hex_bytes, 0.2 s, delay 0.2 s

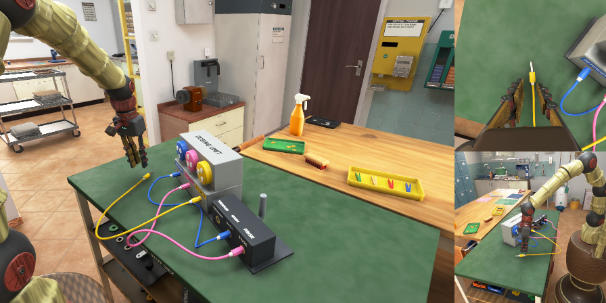R -315 448 850, 4 99 13, 93 1 -36, 28. Base. Camera 531, 0 43 90, 100 -1 0

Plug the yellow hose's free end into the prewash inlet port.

7E782C9388057F47C8C90800800800
